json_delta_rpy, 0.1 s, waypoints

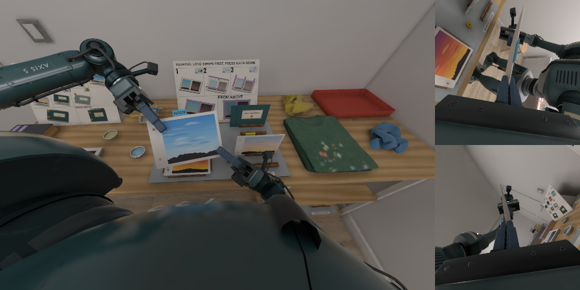R 338 115 210, 3 84 53, 59 42 -69, 2. L 305 271 276, -20 -76 -62, -59 -42 70, 2. Base. Head 22 50. Camera 101 29 538, 60 24 -77, 38 -93 0

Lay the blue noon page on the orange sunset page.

{"right": {"position": {"x": 0.2, "y": 0.2, "z": -0.2}, "rotation": {"roll": -0.1, "pitch": 0.2, "yaw": -0.2}, "grip": 0.00}, "left": {"position": {"x": 0.0, "y": -0.5, "z": 0.0}, "rotation": {"roll": 0.3, "pitch": -0.6, "yaw": -0.4}, "grip": 0.00}, "base": {"forward": -0.3, "left": -0.1, "turn_left": 0.0}, "head": {"pan": -0.9, "tilt": -0.5}}
